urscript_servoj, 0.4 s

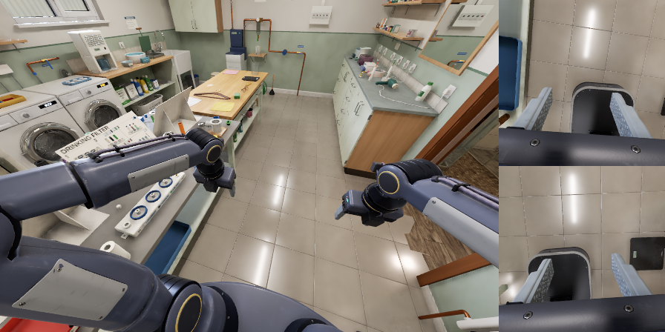R joints -19 -3 -4 113 -25 65 23, 372 -211 262, 20 0 -98, 0 -100 0, 70. L joints -1 -3 16 113 -24 65 25, 374 200 262, 21 0 -98, 0 -100 0, 70. Torso joints 470. Base. Head 14 43. Camera 54 21 709, 71 18 -68, 25 -97 0
servoj([-0.3366, -0.0562, -0.0615, 1.9796, -0.4339, 1.1422, 0.4046]) # right
rq_move(93) # right
servoj([-0.0122, -0.0446, 0.2871, 1.9805, -0.4222, 1.1277, 0.4313]) # left
rq_move(93) # left
set_torso([0.470])
set_base([0.000, 0.000, 0.0000])
set_head([0.2489, 0.7511])

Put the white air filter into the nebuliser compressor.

servoj([-0.3368, -0.0594, -0.0611, 1.9818, -0.4341, 1.1423, 0.4049]) # right
servoj([-0.0129, -0.0473, 0.2878, 1.9825, -0.4220, 1.1279, 0.4322]) # left
set_base([0.052, -0.001, -0.0003])
